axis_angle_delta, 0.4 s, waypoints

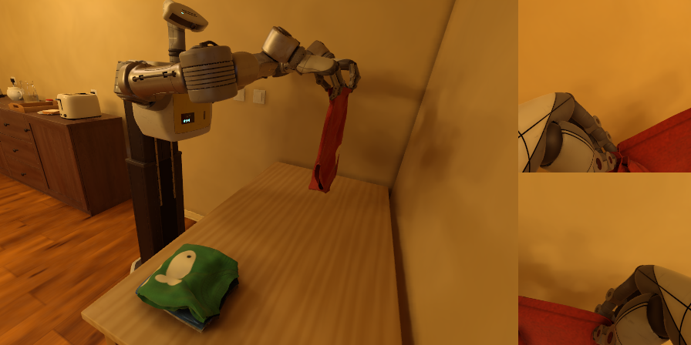R 642 75 1269, 34 49 -80, 94 -21 27, 0, tips 19 49 132, 28 60 136, 6 58 134, -11 54 131. L 665 238 1281, 36 -36 -86, -89 15 -44, 0, tips 19 -50 132, 24 -63 136, 7 -60 135, -11 -55 131. Base. Camera 777 -768 1313, -37 84 -39, 90 43 8

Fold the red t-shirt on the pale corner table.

right position: -0.4 -0.3 1.0; rotation: -0.59 -0.24 -0.77 4.4; thumb: 0.2 2.2 -1.1; index: -0.6 -1.8 -0.8; middle: 0.0 -0.7 -0.3; ring: 0.0 0.2 0.0
left position: 0.0 -0.4 -0.3; rotation: -0.19 0.23 0.96 2.0; thumb: 0.2 -2.2 -1.2; index: -0.3 2.0 -0.8; middle: 0.0 0.8 -0.4; ring: 0.0 -0.1 0.0
base: 0.0 0.0 0.0
